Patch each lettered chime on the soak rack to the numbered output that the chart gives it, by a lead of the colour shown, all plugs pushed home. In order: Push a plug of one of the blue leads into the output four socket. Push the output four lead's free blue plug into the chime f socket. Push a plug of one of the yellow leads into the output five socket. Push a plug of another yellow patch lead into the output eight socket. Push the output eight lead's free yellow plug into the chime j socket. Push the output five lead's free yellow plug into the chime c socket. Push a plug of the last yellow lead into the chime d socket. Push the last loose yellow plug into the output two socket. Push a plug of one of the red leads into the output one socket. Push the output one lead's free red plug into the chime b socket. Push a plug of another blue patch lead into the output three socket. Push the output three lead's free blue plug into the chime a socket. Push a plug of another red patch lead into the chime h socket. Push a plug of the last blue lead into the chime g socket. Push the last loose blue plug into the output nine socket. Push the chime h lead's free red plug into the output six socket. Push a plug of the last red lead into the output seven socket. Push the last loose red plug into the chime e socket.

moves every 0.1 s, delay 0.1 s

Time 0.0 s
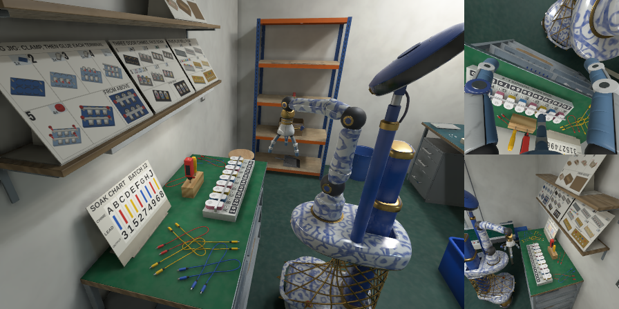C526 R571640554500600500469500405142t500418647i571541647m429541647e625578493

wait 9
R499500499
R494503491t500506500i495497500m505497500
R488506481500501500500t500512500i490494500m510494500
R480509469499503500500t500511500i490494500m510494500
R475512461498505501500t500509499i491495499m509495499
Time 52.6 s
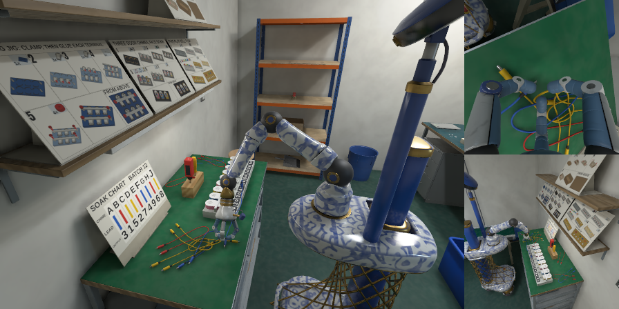C526 R490703448490586450407475475021t500482632i516510633m484509633e541587504

R500513498500501501500
R500510499
R500507502
R501504509
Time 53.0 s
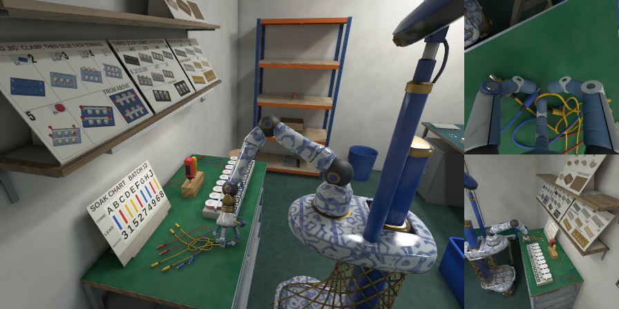C526 R490708447489586450406474477020t500482632i516510633m485509633e540590504

R502503516m499499500
R501503521
R502502523
R502502522m496497501
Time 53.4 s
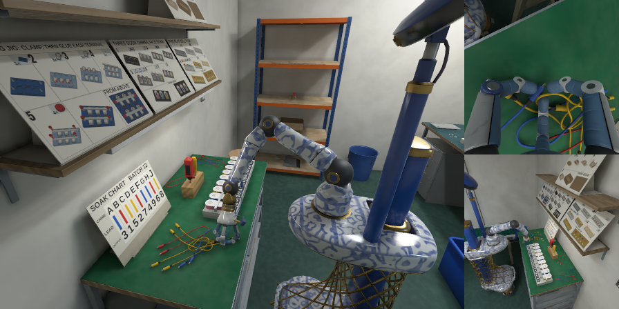C526 R491708453489586450406474476018t500483632i516510633m488510631e542591508

R501502519t500498502m495497502
Rm494497502
Rt500497502
R500502498m493497502
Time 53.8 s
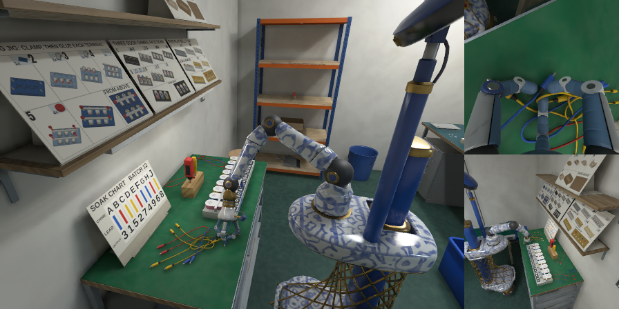C526 R491708458489586450406474476018t500483632i516510633m488510632e544591510

R499502494m492497502
R500503493t500497502m492497502
R500505496
hold
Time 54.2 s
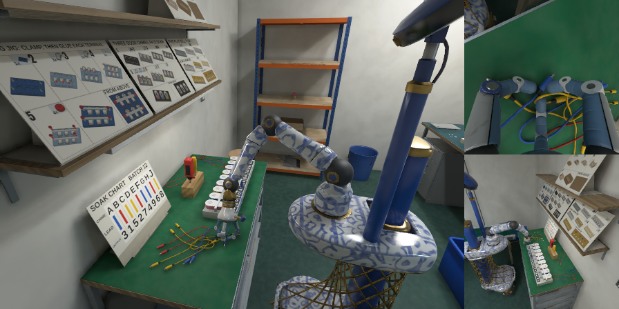C526 R491708457488586451406474476020t500482633i516510633m484507632e543590509

hold
Rm496500503
hold
hold
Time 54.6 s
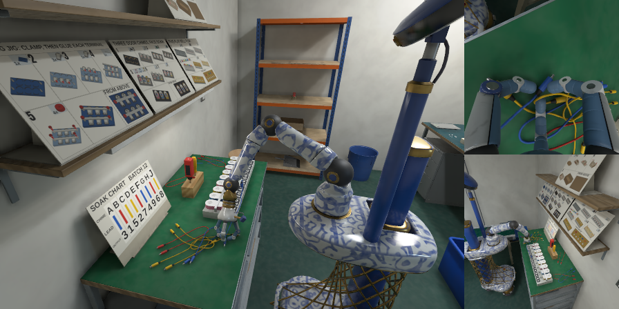C526 R491708457488586451406474476020t500482632i516510633m484508632e543590509

hold
Rm497501503
hold
R500504498t500494502i502501500m494503504
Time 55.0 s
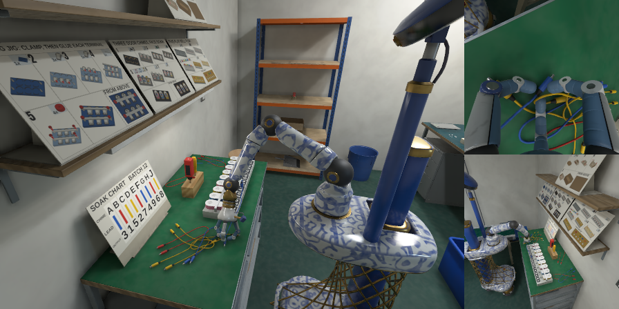C526 R491708457488586451406474476020t500482632i516510633m484508632e543590509

R499502499
R498500501t500493502m493504504
R497499504m493505503
R496496505t500496501m493506503
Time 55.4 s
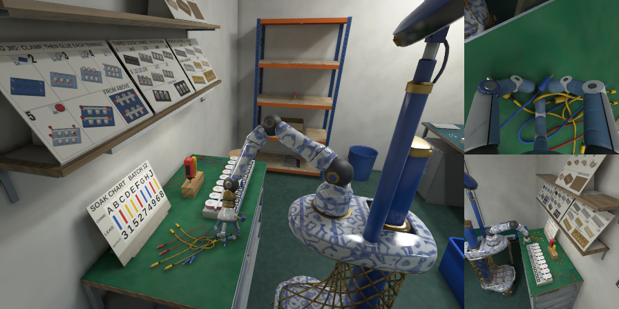C526 R490708457488586451406474477025t500478633i517510633m483507633e543590509

R496492505m494506502
R498487502t500502499
R501482499t500503499m501500499
R503479498t500504499m504498498
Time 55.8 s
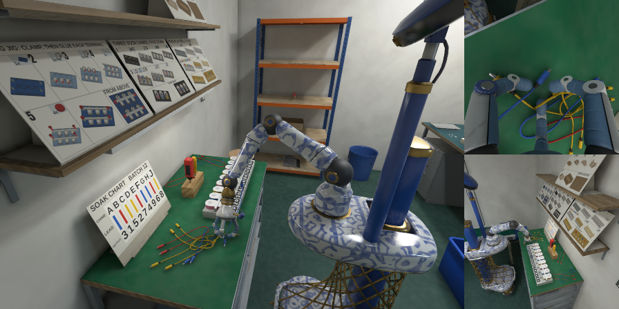C526 R489704458489586450406474477031t500476634i518511633m477514635e545587509

R505478499m505497498
R505482501
hold
R501498500m501499499
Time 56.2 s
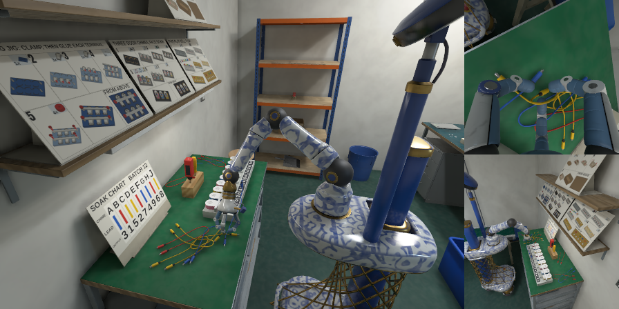C526 R491696458488586450406474477026t500479633i518511633m481511633e549581508

Rm501499499
hold
R498500495t500494500i505503500m495503500
R496500485t500488501i510506500m489506500
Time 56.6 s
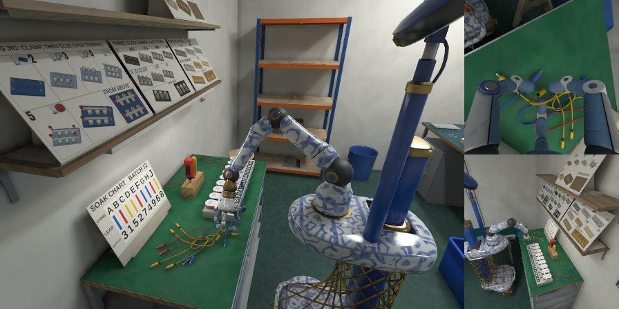C526 R491696458489586450406474477026t500479633i518511633m482511633e548581508

R495500474t500486504i514508506m485508506
R495501468t500487508i512507508m488507508
R496502465
R499503463t500495504
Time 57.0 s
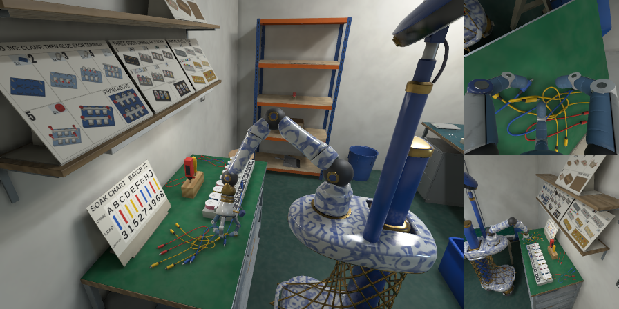C526 R489697445489586450406474476060t500462640i533519640m466519640e543581501

R503503464t500497502m500500501
R505504466t500499500
R506505471t500501499
R507506476t500503498
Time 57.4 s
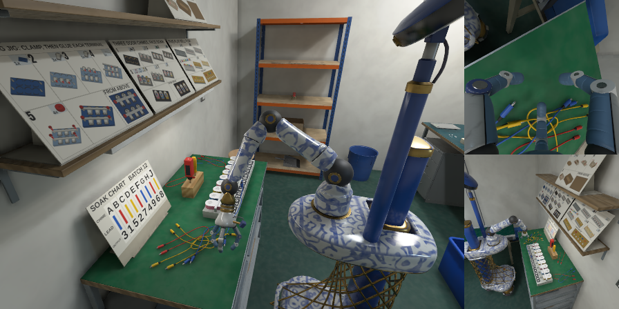C526 R490698432489586450406474476063t500460641i534520641m466520641e538581493

R505504485t500501500
R502503493
hold
hold
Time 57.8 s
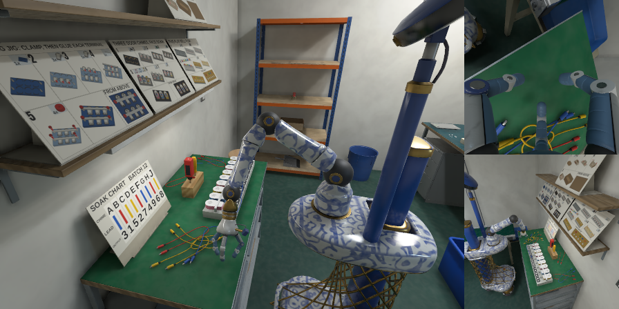C526 R491700427489586450406474477062t500461641i534520641m466519641e537582491

hold
R500492505t500502498i498498497m502499497
R499484512t500506494i493496492m507496492
R497481527500499500500t500511492i490494492m510494492
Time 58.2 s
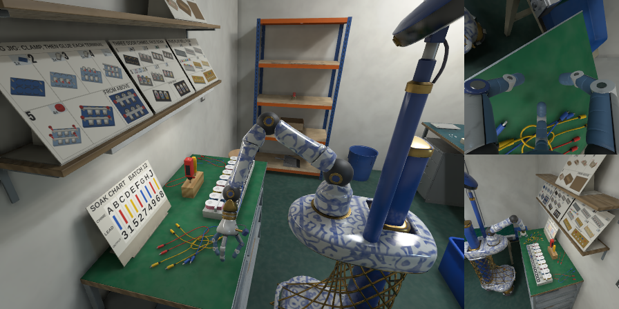C526 R491698428488586450406474477059t500463640i532519639m468519639e539580492

R496483540i491494495m510494495
R494483549t500506497i492495498m509495498
R494484552500498499500t500503499m505497499
R494487548t500503500i495497500m505497500
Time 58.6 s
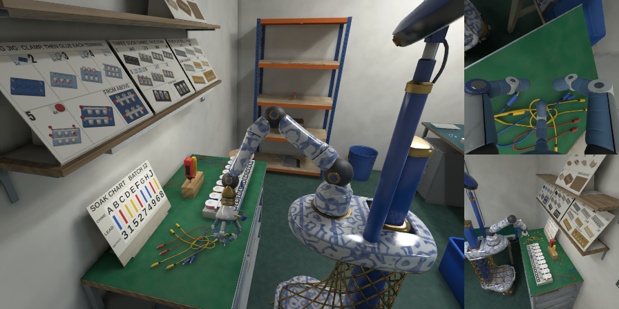C526 R490690445489586450407474476035t500473633i522512633m479512633e547577502

R495491542500499500500t500505500i495498500m504498500
R497500528t500506500i496498500m504498500
R499508515
R499510506t500504500
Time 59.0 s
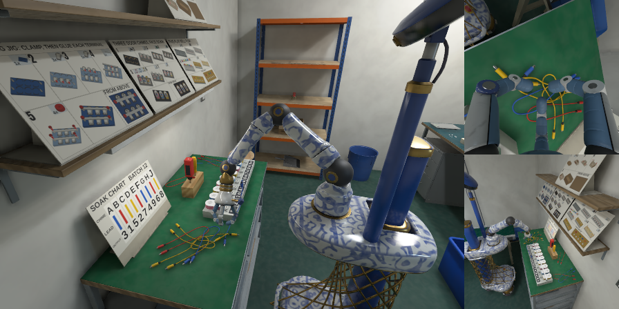C526 R488689460490586449407474474023t500479633i516509633m484509633e550578508

R499506503t500501499i497498499m502498499
Rt500503498i495497497m506497497
Rt500500499i499499500m501500500
Rt500501501i502501501m499501501
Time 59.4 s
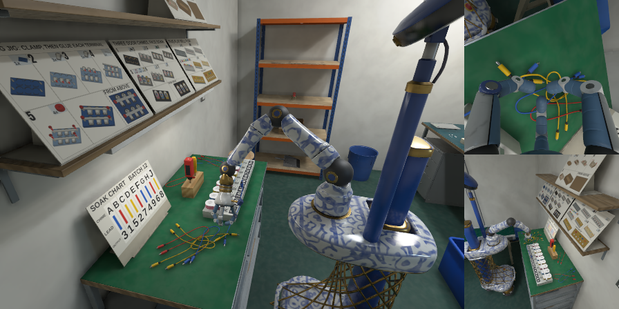C526 R488691461490586450407474474016t500481632i513508631m487508631e550579508

Rt500500501
hold
hold
R502498497505509494500t500495500i505503500m495503500
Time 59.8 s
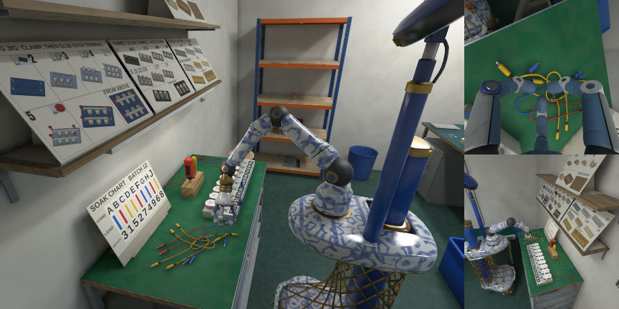C526 R488691461490586450407474474020t500482633i515509633m485509633e550579508

R504497494510519487500
R504497491513526484500t500496500
R503497492514529485500m498501500
R503497493515530487500
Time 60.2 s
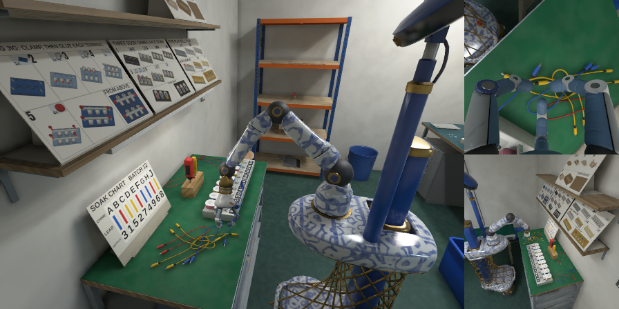C526 R489690459494594467400495505030t500477633i520512633m481512633e546569490

R502497494516531488500
R502497494517531490500
R502497493517531492500
R503497492518532494500
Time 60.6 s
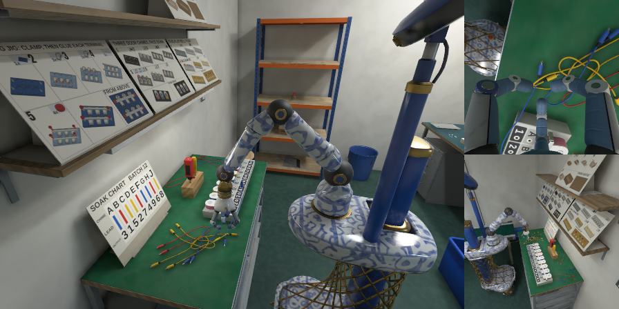C526 R490689457498599490412503547030t500477633i520512633m480512633e543564466

R503498493518533496500
R502501494519532498500e500506447
R502504495518530499500
R501509496514523500500
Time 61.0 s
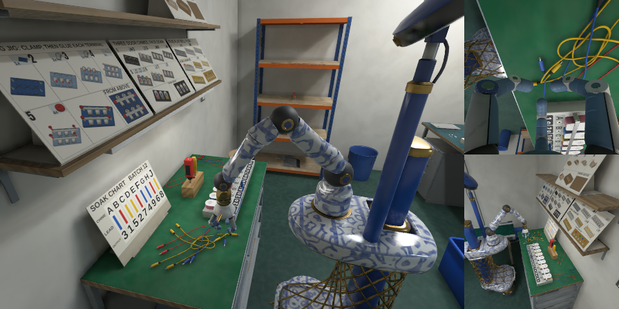C526 R492689455503599514442491581030t500477633i520512633m480512633e543566445

R501512498509514501500
R501510500505506500500
R501506500
R500502500
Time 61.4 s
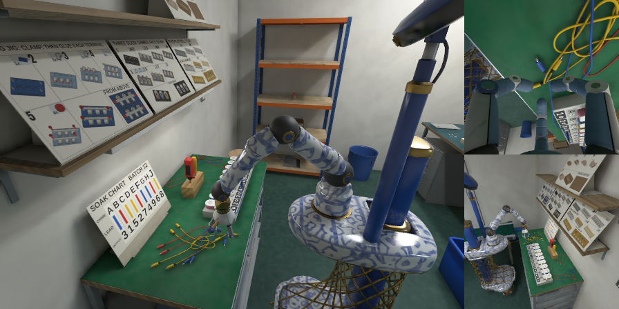C526 R492693455506597522453483587030t500477633i520512633m480512633e542570438

hold
hold
hold
R501514499500503501500
R502527498501506502500
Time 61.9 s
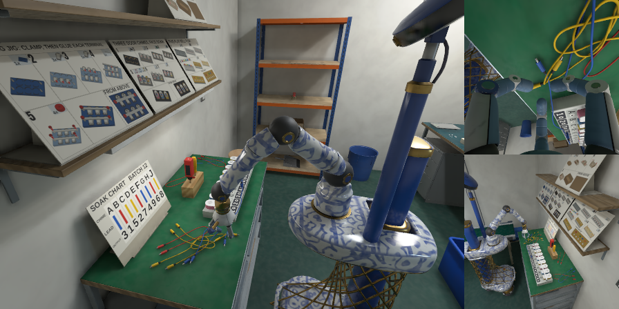C526 R492695455505597522454483587030t500477633i520512633m480512633e541571437

R502531498501507501500
R501525498500505501500
R501519499500503501500
R501515500
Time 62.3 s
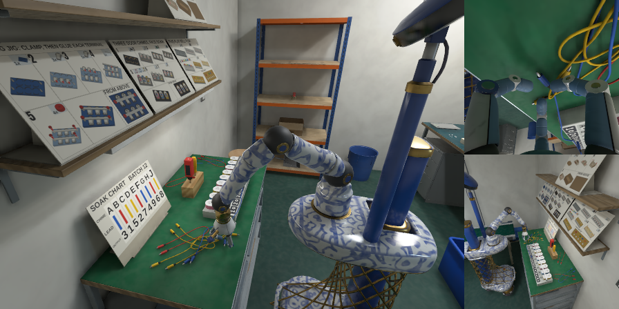C526 R492706454506597522461482590030t500477633i520512633m480512633e536579435

R500512500
R500510500
R500506500
hold
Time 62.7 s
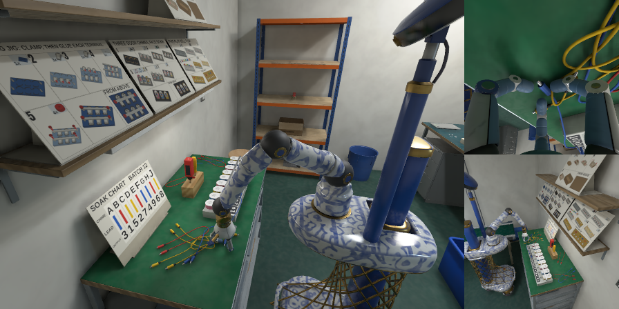C526 R493709454505597522462482590029t500478631i520512632m480512633e535581434

R500504501500500500500
Rt500498503i500498501
hold
hold
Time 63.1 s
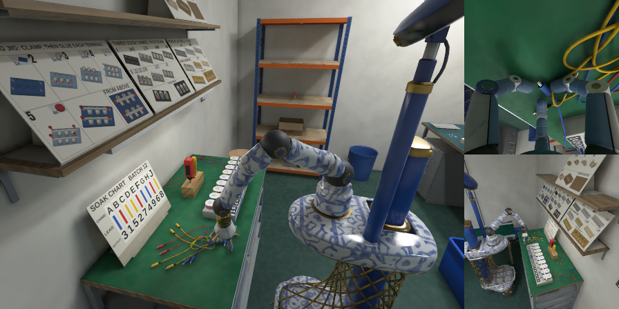C526 R493709454505598521462482591029t500478631i520512632m480512633e535581435

Rt500498504i501498501
R500503502
R499500504t500497504
R499500506t500497504i501498500
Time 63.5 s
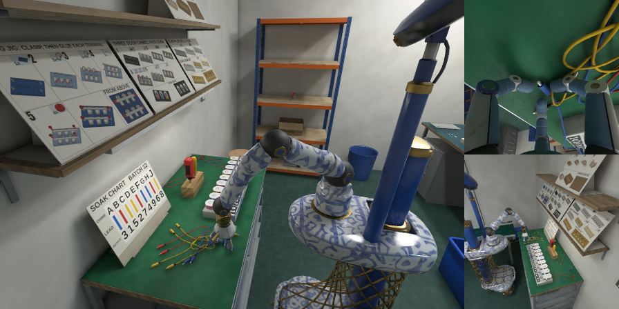C526 R492709454505598521461482591030t500477633i520511633m480512633e535581435

hold
R500504505i500501500
R501506504
R501507504t500501501
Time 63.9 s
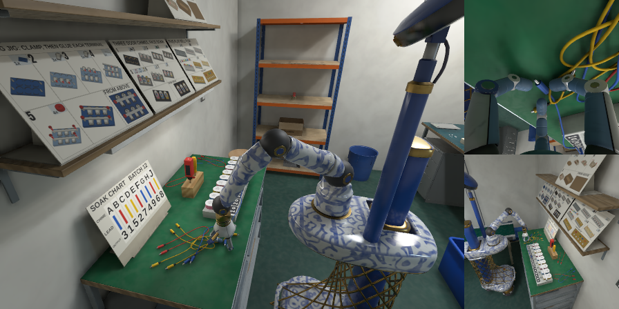C526 R492709454505598521461483591031t500476633i520511633m480512633e535580436

Ri500501500
R500506504
Rt500501502
hold
R500506504t500504501i495498500m504497500
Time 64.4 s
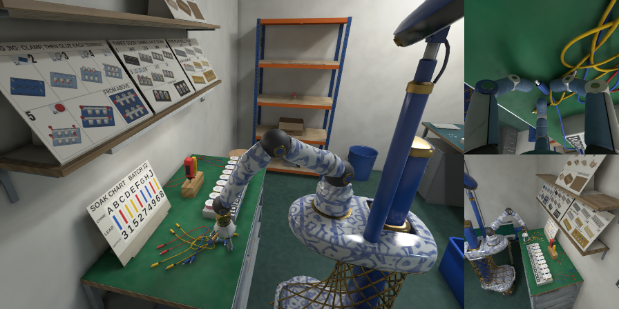C526 R492709454505598521461483591031t500476632i520511633m480512633e535581436

R500507504t500504500
R500508505i495497500m504497500
Rt500503501i500500499m504498500
R502505503i501501500m504498500
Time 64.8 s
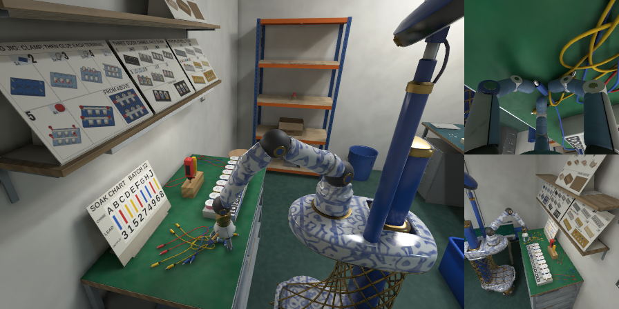C526 R492709455504598521461482590023t500480631i518509633m484509633e535581435

R502500503t500502501m504498500
R501496504t500503502m504498500
R501491502t500504501m504498500
R500487500t500504500m504497500
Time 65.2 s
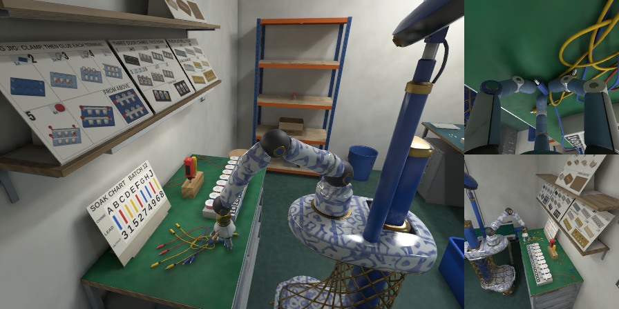C526 R492708456505597522462482590018t500483633i519510632m488507633e536580436

R500485500t500505500m504497500
R500485500t500505500m505497500
R500487500t500504500m505498500
R501491500t500505500m505498500
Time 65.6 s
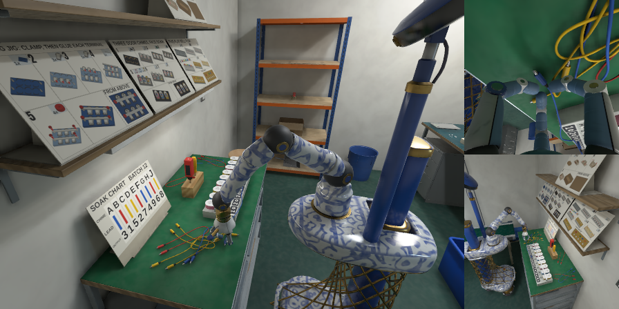C526 R492702455505597522462482590011t500489633i519510632m493504633e538576436

Rt500505500m503499500
Rt500505499
Rt500502499i498499500m502498498
Rt500502497i496498498m504496496
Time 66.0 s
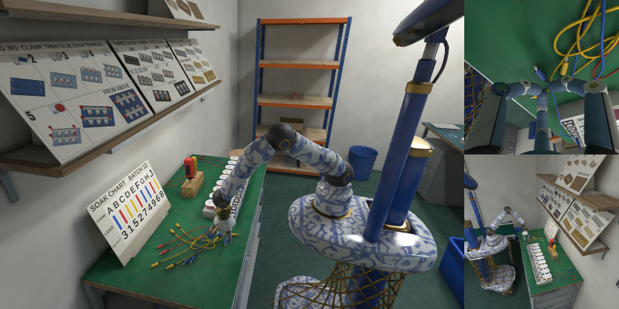C526 R492701455505597522462482590007t500492634i519510632m496504634e539575436

Rt500504499i496498500m501498498
Ri496498500
R500497500t500492500m490504499
R500491500t500486500i503502501m486506499
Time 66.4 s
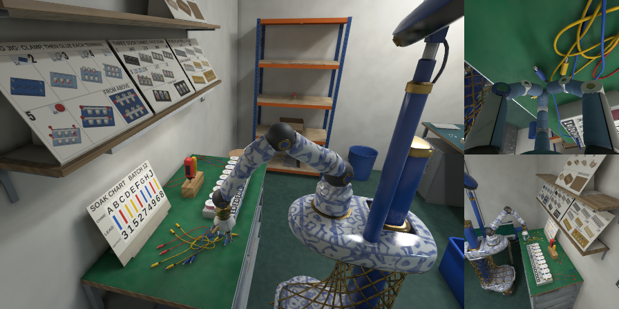C526 R492701455505597522462482590004t500494633i514508632m495505634e539575436

R500486500t500486500i506504500m486506499
R500484500t500490500
R500487500
Rt500498499
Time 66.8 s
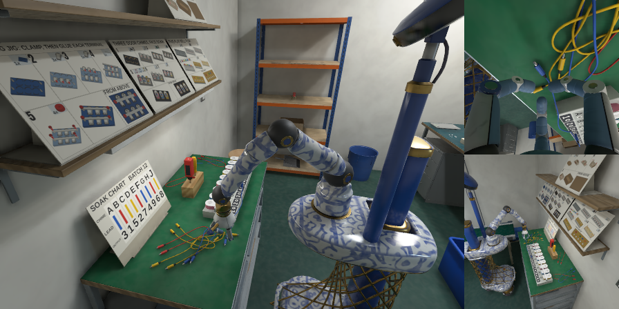C526 R492695455505597522462482590027t500478633i519511632m482511632e541571436

hold
hold
hold
R501496498504489499500t500502500i499499500m501499500
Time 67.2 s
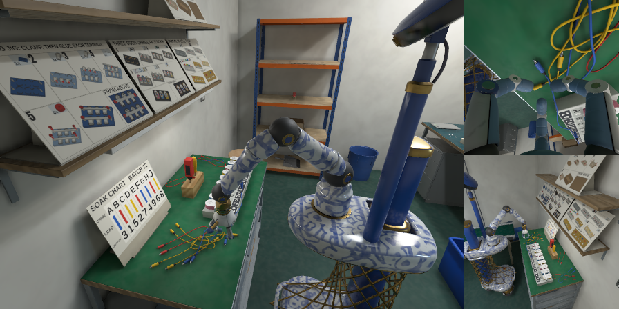C526 R492694455505597522462482590030t500477632i520512632m481511632e541571436

R502492495508477497500t500504499i496498498m504498498
R502490492512470496500t500501500i499500500m501500500
R502491493514468494500t500502499i497498499m503498499
R503492493515467492500t500499501i500500501m499500501
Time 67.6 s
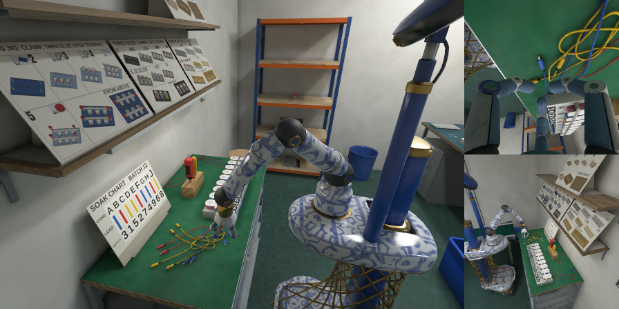C526 R493691453499593537430473566025t500480632i518511632m483510632e546570429

R503494493514469491500
R502502495511477493500
R500510497508486495500
R500510499504494498500
